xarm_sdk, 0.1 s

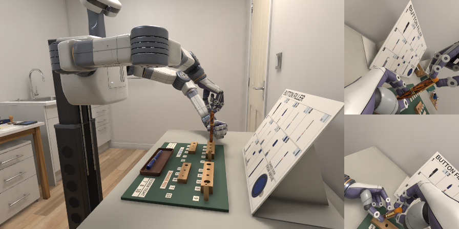R 549 28 979, -3 2 -100, 99 11 -3, 5, tips 13 35 124, 26 54 126, 5 55 125, -11 43 56, -22 42 51. L 549 34 888, -39 -92 1, -92 39 8, 9, tips 15 -34 124, 24 -57 126, 7 -58 125, -10 -43 56, -22 -41 51. Base. Camera 570 -825 1121, -22 96 -18, 97 22 -3
right.set_servo_cartesian([548.8, 27.6, 978.7, -178.3, -1.4, 96.0])
right.set_gripper_position(40)
right.move_thumb(13.3, 35.1, 124.0)
right.move_index(25.8, 54.4, 125.6)
right.move_middle(5.5, 54.7, 124.6)
right.move_ring(-10.5, 43.1, 55.9)
right.move_little(-22.1, 41.8, 50.6)
left.set_servo_cartesian([548.8, 33.7, 887.8, 82.1, -85.4, -15.0])
left.set_gripper_position(76)
left.move_thumb(14.9, -34.3, 124.3)
left.move_index(24.1, -57.4, 125.6)
left.move_middle(7.2, -58.4, 125.4)
left.move_ring(-9.9, -42.7, 55.6)
left.move_little(-21.7, -41.4, 51.1)
base.move(0.0, 0.0, 0.0)

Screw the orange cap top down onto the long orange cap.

right.set_servo_cartesian([548.7, 27.2, 978.8, -178.4, -1.0, 90.0])
right.set_gripper_position(0)
right.move_thumb(21.8, 54.0, 117.0)
right.move_index(21.6, 43.0, 120.9)
right.move_middle(5.3, 47.0, 121.1)
right.move_ring(-10.7, 43.3, 55.8)
right.move_little(-21.7, 41.8, 50.5)
left.set_servo_cartesian([549.1, 33.6, 887.9, 82.1, -85.4, -14.9])
left.set_gripper_position(0)
left.move_thumb(18.0, -57.7, 115.4)
left.move_index(21.4, -44.1, 119.9)
left.move_middle(5.7, -48.9, 121.1)
left.move_ring(-10.0, -42.6, 55.6)
left.move_little(-21.3, -41.4, 51.1)
base.move(0.0, -0.2, 0.0)
